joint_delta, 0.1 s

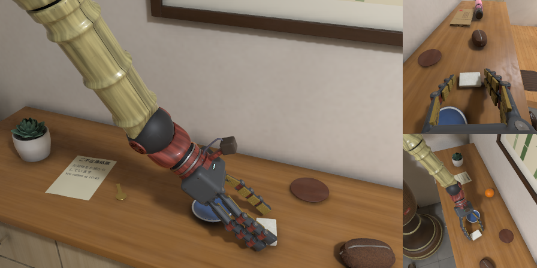R joints -16 29 25 98 -106 34 -36, 732 42 29, 63 -38 -67, -51 -86 0, 77. Torso joints 321. Camera 395 -446 583, 34 78 -52, 92 -39 0

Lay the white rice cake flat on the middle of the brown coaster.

R499500499501502500498477
